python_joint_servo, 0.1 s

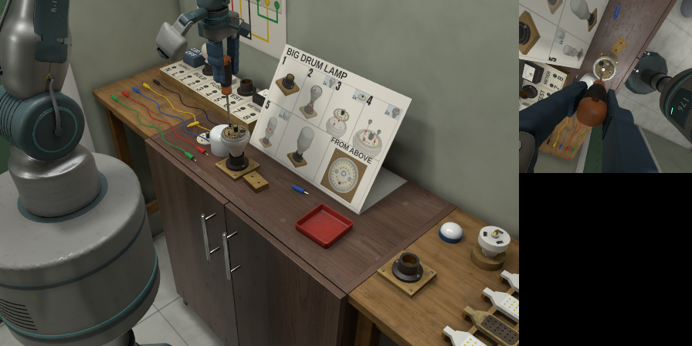R joints 13 18 117 1 44 -94, 482 -101 279, 2 1 -100, -98 18 -1, 31. Torso joints 263. Base. Camera -466 -731 863, 69 39 -62, 46 -88 -4
arm.servo_j([0.230, 0.314, 2.037, 0.023, 0.776, -1.633])
arm.gripper.move(0.031)
torso.move(0.263)
base.move(0.000, 0.000, 0.000)

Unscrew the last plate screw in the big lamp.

arm.servo_j([0.242, 0.328, 2.019, 0.008, 0.800, -2.158])
arm.gripper.move(0.022)
